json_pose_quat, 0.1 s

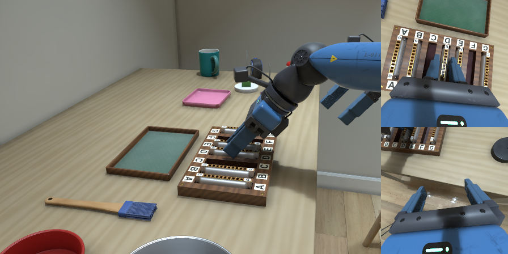R 436 -282 62, 65 22 -73, 32 -95 0, 94. L 647 -94 41, 63 0 -78, -1 -100 0, 26. Camera 540 559 371, 27 -88 -40, -96 -27 -5
{"right": {"position": [0.436, -0.282, 0.062], "rotation": [0.059, -0.917, -0.151, -0.364], "gripper": 0.094}, "left": {"position": [0.647, -0.094, 0.041], "rotation": [0.000, 0.943, -0.005, 0.333], "gripper": 0.026}}

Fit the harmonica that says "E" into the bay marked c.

{"left": {"position": [0.647, -0.094, 0.040]}}
